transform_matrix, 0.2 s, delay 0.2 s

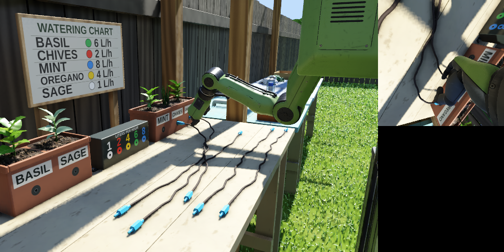R 539 -367 73, 27 -81 -52, 45 58 -68, 13, tips 17 27 106, 17 67 108, 7 43 74, -10 40 66. Base. Camera 50 750 370, 42 -87 -26, -90 -44 0
matrix: -0.848 0.455 0.272 0.539 0.051 0.580 -0.813 -0.367 -0.527 -0.675 -0.515 0.073; gripper: 0.013; thumb: 0.017 0.027 0.106; index: 0.017 0.067 0.108; middle: 0.007 0.043 0.074; ring: -0.010 0.040 0.066
base: 0.000 0.000 0.000

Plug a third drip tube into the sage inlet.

matrix: -0.703 0.695 0.150 0.499 0.311 0.491 -0.814 -0.382 -0.639 -0.526 -0.561 0.084
